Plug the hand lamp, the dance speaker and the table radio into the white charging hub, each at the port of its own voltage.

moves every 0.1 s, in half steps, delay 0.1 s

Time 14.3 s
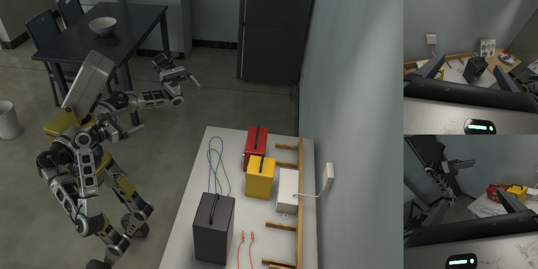C541 R431696496573510567567510426110e396746413 L481690531556519419419490442110e458746603

hold
R500496500 L500494500
R500482500e500482500 L500482500e500482500
R500464500e500464500 L500466500e500466500
R500452500e502452500 L500452500e500452500
R500450500e504450501 L500448500e502448498
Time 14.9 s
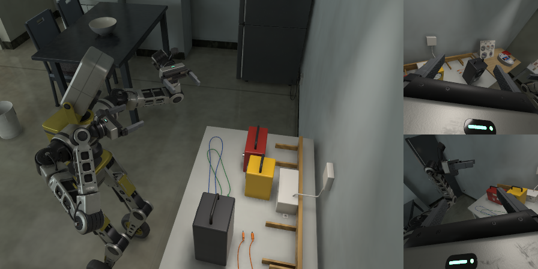C541 R431691496573510567567510426110e397742413 L481685531556519419419490442110e458742603

R500454500e502454500 L500454500e502454498
R500460500e500458500 L500460500e500460500
R500462500e500462500 L500462500e500462500
R500468500e496470499 L500470500e498470502
R500484500e494484499 L500484500e495484503
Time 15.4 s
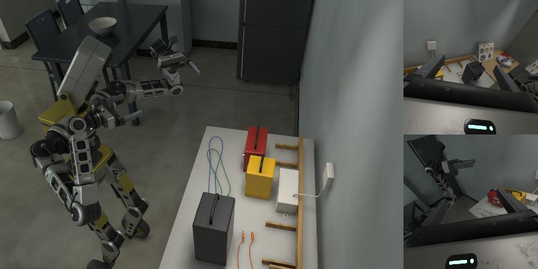C541 R431680496573510567566510426110e397730413 L481674531556519419419490442110e458730603

hold
hold
L500500500
hold
hold
B503500508
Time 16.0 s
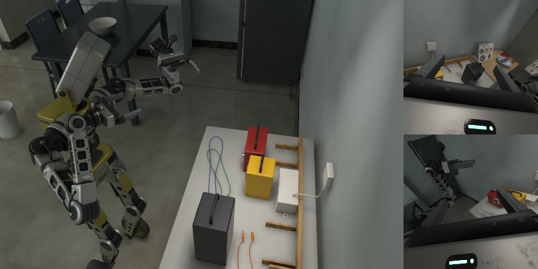C541 R431678496573510567566510426110e396728413 L481672531556519419419490442110e458728604

B508500522
B513500538
L504502503 B518501552
R502500502 B522502562
B524502568
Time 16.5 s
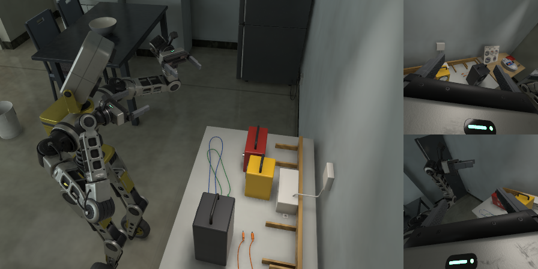C541 R438678502566510574574510433110e412728415 L484672542564519425426490434110e454728611

B525501570
B524501567
B521501559
B516501547
B511501532
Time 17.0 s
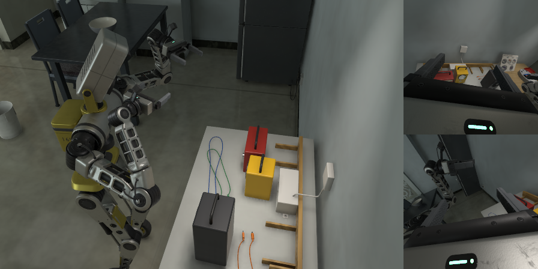C541 R453678518546510588588511453110e449728428 L488672568580519443444490418110e441728628

B505500516
R499500496 L499498496
L499498496
hold
hold
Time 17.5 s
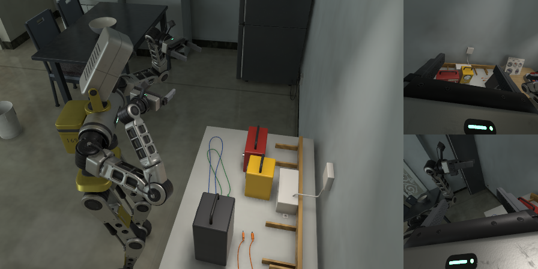C541 R456678522540510591591510459110e457728432 L487672574584519448449490414110e437728631

hold
L500500500
hold
hold
R520522504496504511460 L507506497502500502460
R540544506493506523460 L513514495503498505460
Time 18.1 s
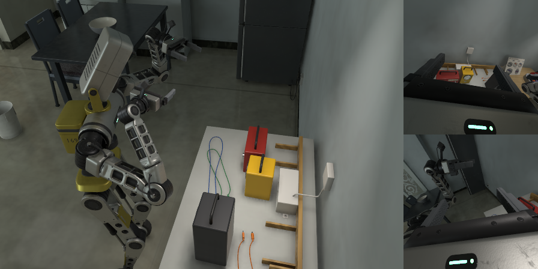C541 R456678523540510591591510459110e457728432 L487672574584519448449490414110e437728631

R554556505492510529460 L518518493505496507460
R558560504489514533460 L518520493504498509460
R561562502489516533472 L519522496504498509462
R561562500491516533500 L521528496504496509500
R560562496492518531500 L520532494504496511500
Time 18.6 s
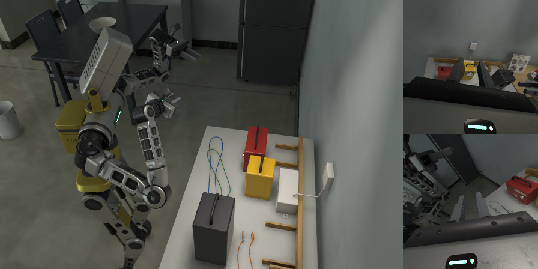C541 R470693524544528585581529448024e456733432 L492677573583526451452490413032e438727631

R556562495492520531500 L518534493506496511500
R552566496492522529500 L515536495506496511500
R548568496494522529500 L513540495506496511500
R542570494494524527500 L513542497506496511500
R536576495494526527500 L511542496506494511500
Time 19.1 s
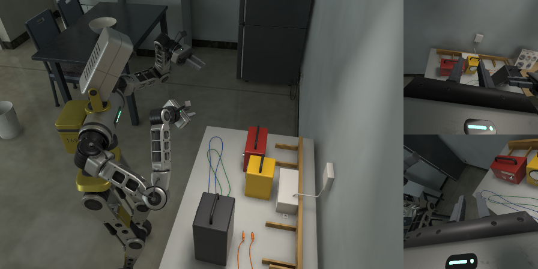C541 R486712523548549573556547432024e455737433 L497688571581538456456490411032e439728630

R525578497496526528500 L511542498508494512500
R517578497497526526500 L511542498508496512500
R511578496497528524500 L513542497505496513500
R507578497499528524500 L513542497505496513500
R503578496499528524500 L515542495506496511500
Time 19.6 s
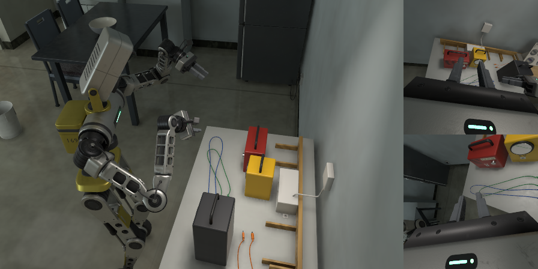C541 R491733522551563558524555420024e452744435 L500699570578550462462490408032e439730630

R501578494499530524500 L515542495508494512500
R500578492499530524500 L515540495508494512500
R500576490500530522500 L517538495506496511500
R500574488500530520500 L517538495506496511500
R501574486502530521500 L515540495506494511500
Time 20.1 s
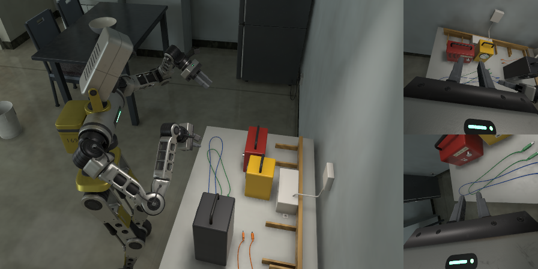C541 R491752520550573546493556418024e448753437 L504709569574559468466492406032e440731628

R502574480502532521500 L515538495506494511500
R508570473502532521500 L517540495507496514500
R513564468502532521500 L517538495508496512500
R516560462502532521500 L515536495506494511500
R521556457500532518500 L513534495506494511500
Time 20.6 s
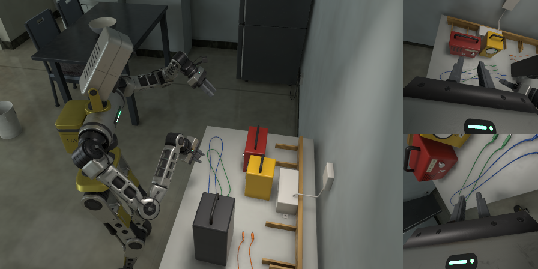C541 R493773513546583531455552427024e442760438 L509721568568570476472495404032e443732625

R524552452500532518500 L515532497506496509500
R527546448500532518500 L513530495504496509500
R531542447501532516500 L513530497504496509500
R531540447501534516500 L511526496505496507500
R531540447501534516500 L511524496505496507500
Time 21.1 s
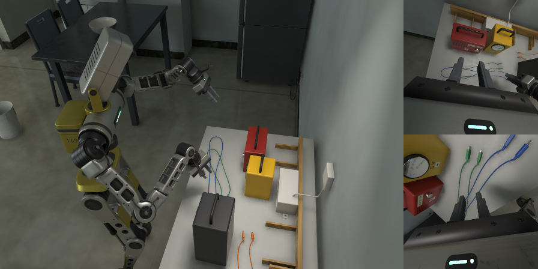C541 R501786500539590519428543446024e438763436 L513729567562577483476497403032e446733621

R533540448501534516500 L509522498505498507500
R533542450499534516500 L509520498503498507500
R530544455499532514500 L507518497503498505500
R528544461499530514500 L507518497503498505500
R523542470498526512500 L506514499503498505500
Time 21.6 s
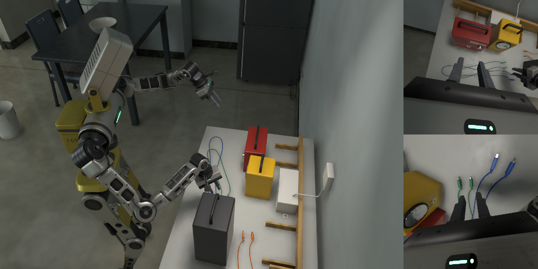C541 R509798486529595509409530472024e438763437 L515735566558581487479499402032e448734619

R514534480498520508500 L506512499
R506520491499512504500 L502506498502498502500
L500502500
L500500500
hold
R502502500
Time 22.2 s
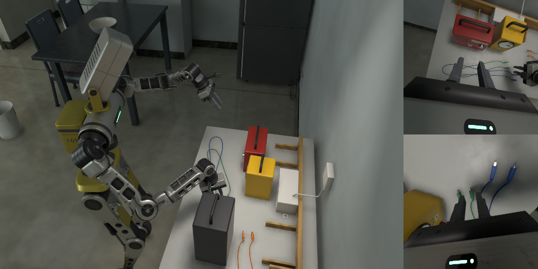C541 R512804483525597504405525483024e440763440 L516737566556582489480500402032e449734618

R506518501
R509536504500502500500
R511546504
R511544504
R509534504e504496503
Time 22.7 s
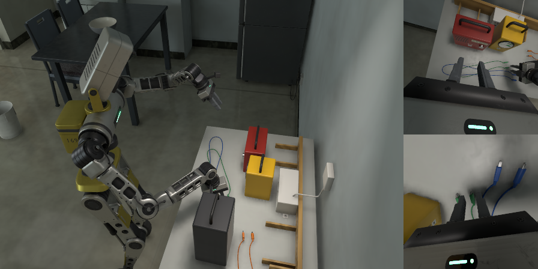C541 R514811483525597504404525484024e440764442 L516737565556582489480500402032e449734618

R506526501e507492495 Le501506496
R504514499
hold
hold
hold
hold
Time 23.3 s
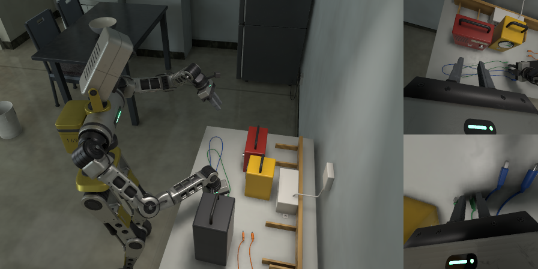C541 R515816484525597504405525484024e441763442 L516737565556582489480500402032e449735617

R500504500
R500506500
R500508500
R500508500
R500512500
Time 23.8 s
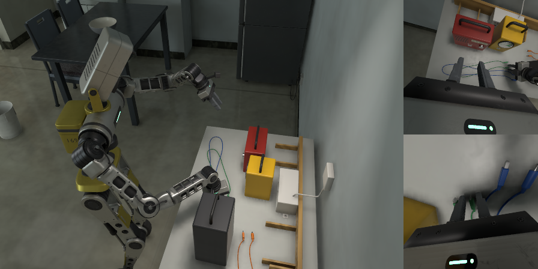C541 R515817484525597504405525484024e441763443 L516737565556582489480500402032e449735617

R500500500
hold
hold
hold
hold
hold
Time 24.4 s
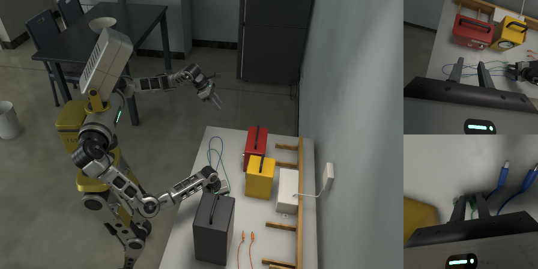C541 R515817484525597504405525484024e441763443 L516737565556582489480500402032e449735617

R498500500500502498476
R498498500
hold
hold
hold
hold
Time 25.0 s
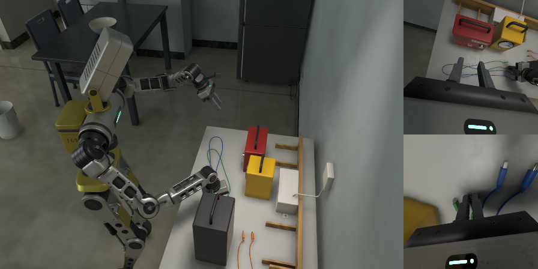C541 R515817484526597504405526485008e440764442 L516737565556582489480500402032e449735617

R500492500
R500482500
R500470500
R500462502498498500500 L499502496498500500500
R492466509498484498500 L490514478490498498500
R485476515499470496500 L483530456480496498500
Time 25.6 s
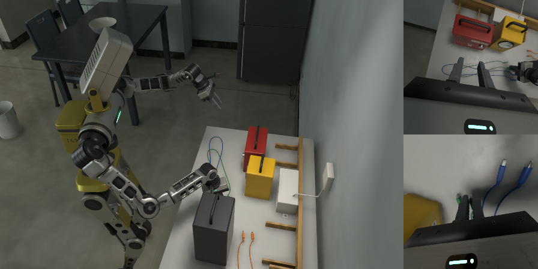C541 R515811484526596504405526484009e441762441 L516737565556582488480500402032e449735617

R480480518499464496500 L476546440472494498500
R482478519499462496500 L473556431466494497500
R482478517499462496500 L474562429462494496500
R485476513499462494500 L475566432462494496500
R487474512499462494500 L479570434462494498500
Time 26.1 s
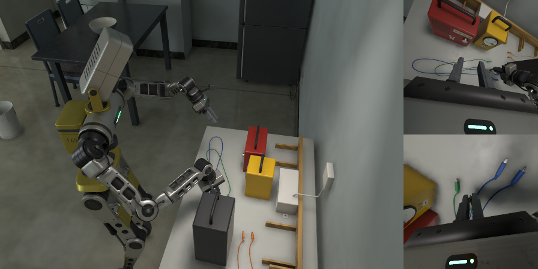C541 R510804488528595511416530455008e440761436 L510749549559575470485474405032e443748615

R487472514501462494500 L478570436462496498500
R487474516503462495500 L471570441462498496500
R487478516503462495500 L460568445462498496500
R486480520503462495500 L454564448462500498500
R487480522503464495500 L449560449462500498500
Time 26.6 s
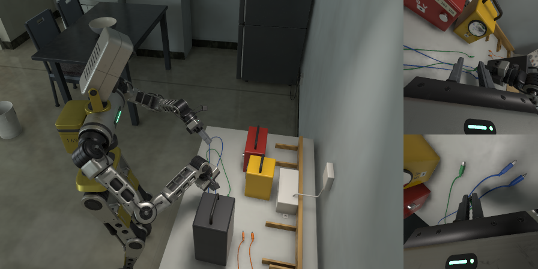C541 R507797492527594522439535429008e440759431 L502768533562559448487443419032e426766612

R489480524505464495500 L452558447462502496500
R491480523507462495500 L456554444464504497500
R495482524507462493500 L473548441467504499500
R497482524507464493500 L489538443471504500500
R501482525508464491500 L504526452476504499500
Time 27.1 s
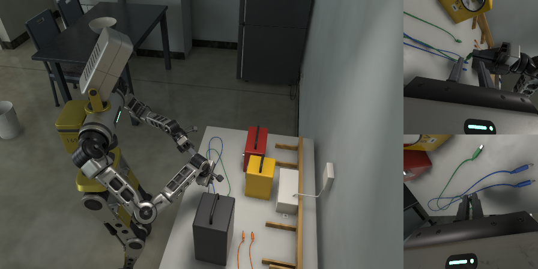C541 R504792498522591535469541414008e441756430 L491783518561537431485419443032e407777606

R506482522508466491500 L512516464482504498500
R503488513505480495500 L512506480
R501496504502494498500
hold
R500500500
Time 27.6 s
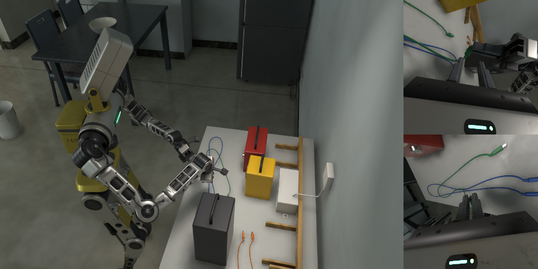C541 R505789503518588545491547412008e442755431 L492787510560527425483412455032e409778602

L500500498498502498500
L505506495497508487500
L510514492497514475500
L514516491496516469500
L516516491496516469500
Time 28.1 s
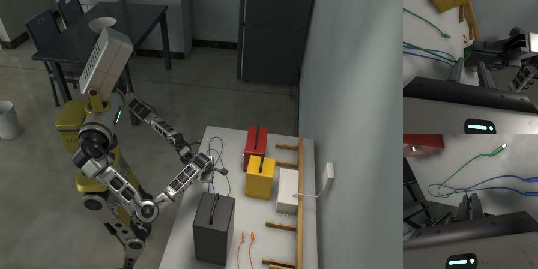C541 R505789503518588544491546412008e442755431 L494789508557519420469415458032e414775606

L520514490497514473500
L522512484498512479500
L518506473498508487500
L516502471
L511498478
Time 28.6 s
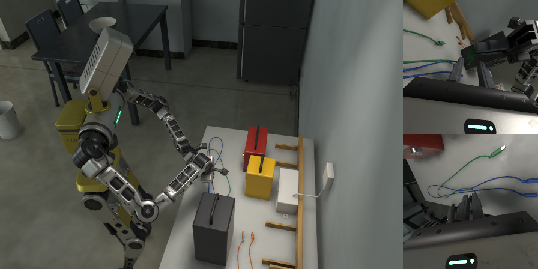C541 R505789502519588544491546412008e443755430 L499792505551507414450422463032e433763609

hold
hold
hold
hold
hold
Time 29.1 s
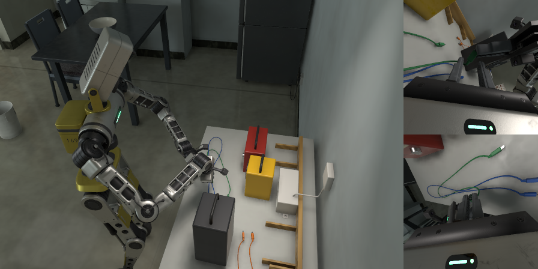C541 R505788502518588543491546411008e443755430 L500793504552507415450422463033e435763607

L498494491498500500468
hold
hold
hold
hold
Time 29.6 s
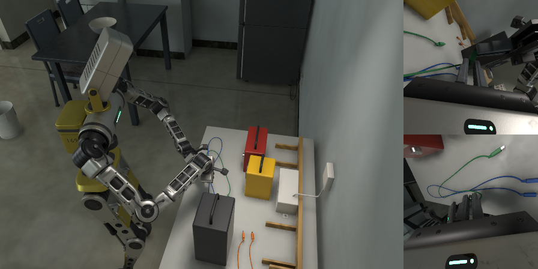C541 R505788502518588544491546411008e443755430 L499793503552508415450422462013e434764607

hold
R496502507504500501518
hold
R497504505
hold
hold
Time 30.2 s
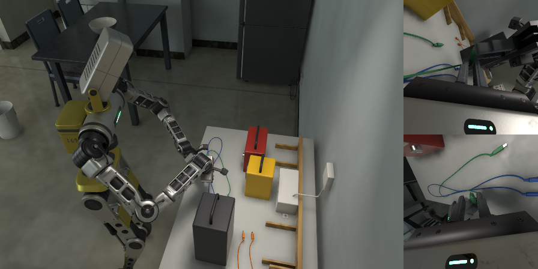C541 R504789503518588545491547412026e442755431 L500792503552507415449422463012e434764607

hold
R500498498
R499492496
R496482491
R495472485
R494464480
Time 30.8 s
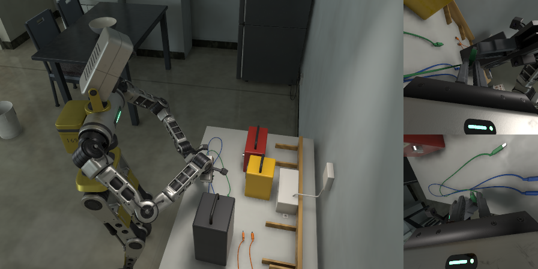C541 R504787502518587545491547412026e442755430 L500792503552507415450422463012e434764607

R492456478
R498456479 L504500499504504501500
R519466488498500498500 L519496498513514505500
R540474496497500493500 L535494501523518509500
R555480499498502489500 L539498508533514507500
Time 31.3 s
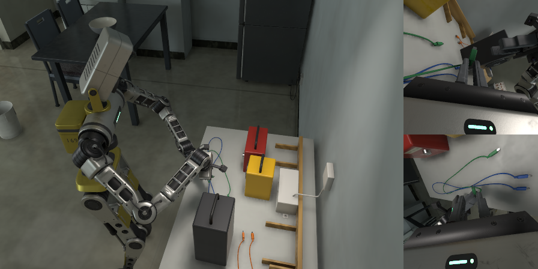C541 R503777497518587545491547412026e443750426 L500792502549509414449422463012e439759607

R564482499498502489500 L533504509538508502500
R572482498498504489500 L531506506539504500500
R580480500498504487500 L533508507539502500500
R579476502498504489500 L535512509540502496500
R575468503496506491500 L534516511540500496500
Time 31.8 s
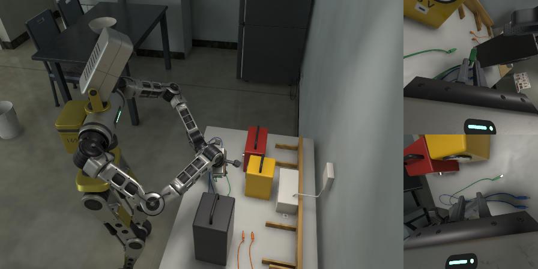C541 R520772497527586543493546411026e451745433 L509792504541537417448435445012e455739605

R571460504494508491500 L534522511538496494500e527462467
R566454505493508493500 L534528513538492492500e519482467
R562452507493508494500 L530532512537490491500e511506467
R558460506493508494500 L528534512534486493500
R552482507493508496500 L526530513532482492500
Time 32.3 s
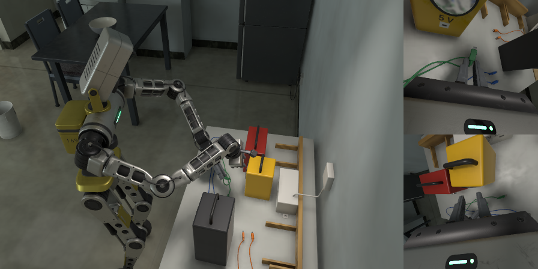C541 R541761498536586536491542410026e460733445 L520799507547564439448465423012e461732596

R544508507494506499500 L527524518530478492500
R529528506496504499500 L532520525530474492500
R516538503496504501500 L534520525528472493500
R508536502 L532522513523472497500
R504526503 L526518503518476500500
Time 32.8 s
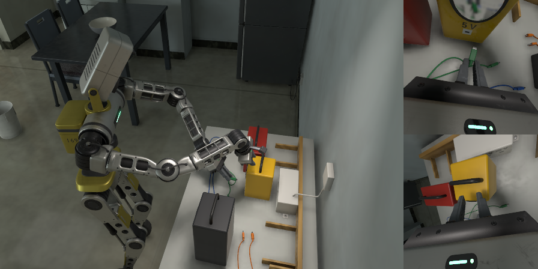C541 R551763499538587530487537408026e464727456 L528806512561573470464492407012e462737587

R502514500 L515510499
R500504500 L504502499
hold
L498498500500500500500
hold
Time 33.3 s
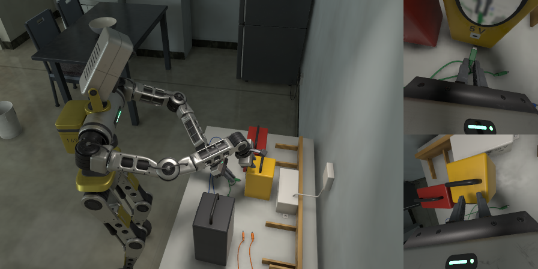C541 R551767500538588530487537408026e464728457 L531808513564575483474500403012e463738579

hold
hold
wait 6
R502514502500500502481 L517500497500490500500
R502526502 L530500494500482500500
R501530504500500500500 L530500492500486500500
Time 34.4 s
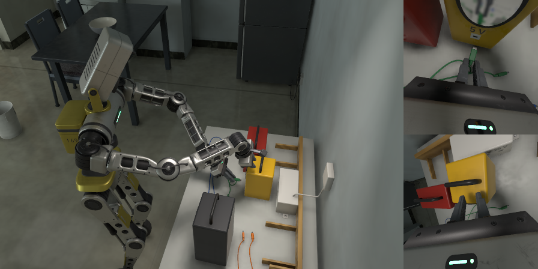C541 R551768500538588529486537408008e464728458 L532808513564575485477500403012e463738578

R500526502 L524500495500492500500
R500520502 L515500497
R500514500
R502514502 L504500499
R504516503
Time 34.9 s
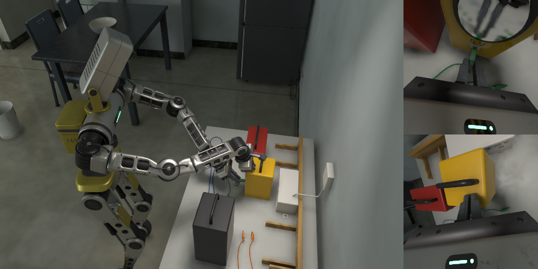C541 R551774500538588529486537408004e463730459 L538808511565575490484500401012e463739571

R504524503 L506500499
R505528503 L508502500
R505530503
hold
hold
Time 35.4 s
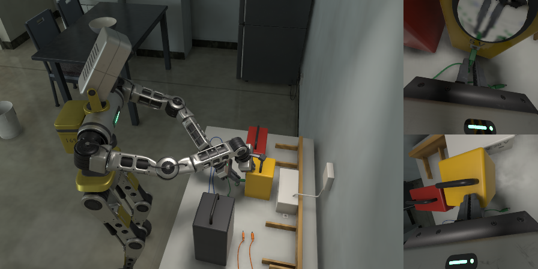C541 R551774500538588529487537408004e463730460 L537808511565575490484500401012e463739570

hold
L508502500
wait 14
L506502501
L504502503e504492503
L502504502
L504508503
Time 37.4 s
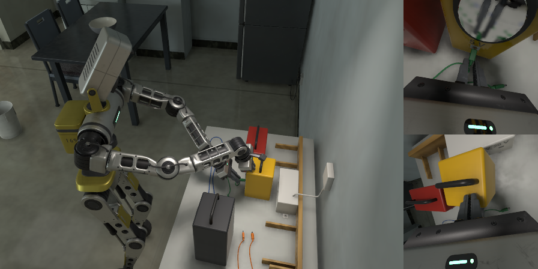C541 R551774500538588529487536408004e463729460 L537808511565575490484500401012e463738570

L506508501
L508506500
L509504498500500500500
hold
hold
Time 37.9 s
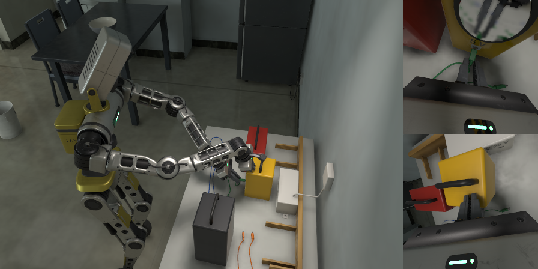C541 R551774500538588529487536408004e463729460 L538808512565575490485500401012e463738570

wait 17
L506504499
L502506498
hold
hold
L504506499
L506506499
L508506500
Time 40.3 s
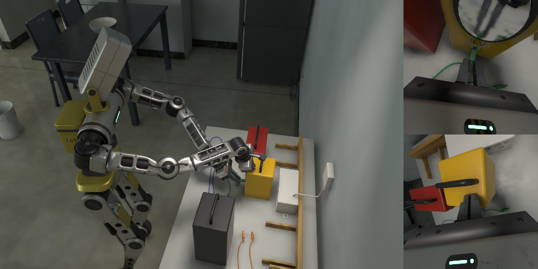C541 R551774500538588529487536408004e463729460 L538808511566575490485500401012e463738570

hold
L508504500
hold
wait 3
L511504498
L515504497
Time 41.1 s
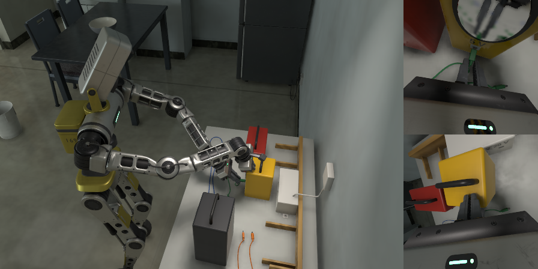C541 R551774500538588529487536408004e463729460 L538808511565575490485500401012e463738570

L517504497
L519502498
L521502498
L521502498
hold
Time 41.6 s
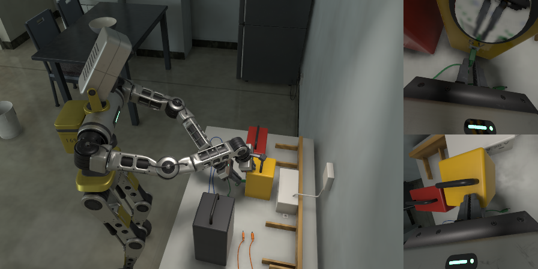C541 R552774501538588529487537408003e463729460 L539809511564576490485500401012e463739568

L518500500
hold
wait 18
L518498500
L518496500
L518494502
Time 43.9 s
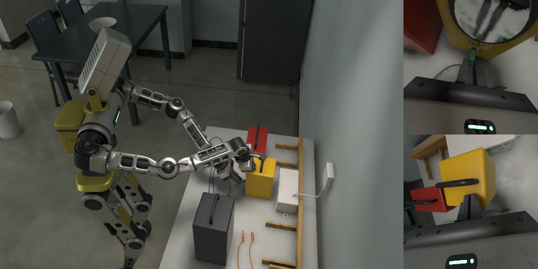C541 R552774501539587529487537408004e463729460 L539809511564576490485500401012e462739567

L520494502
hold
L516498503
L518496502
hold
L520496502
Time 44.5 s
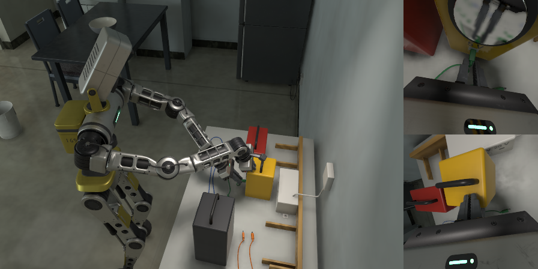C541 R552774501539587529487537408003e463729460 L540808510564576490484500401012e463738567

L520498502
hold
hold
L505504503500500498500
L505502505
L505502505498498498500
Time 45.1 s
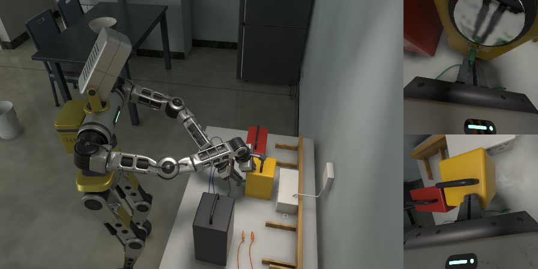C541 R552774501539587529487537408003e463729460 L540808510564576489484500401012e463738567

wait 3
L503502505
hold
hold
R504504501500500500500 L502504500500500500500
hold
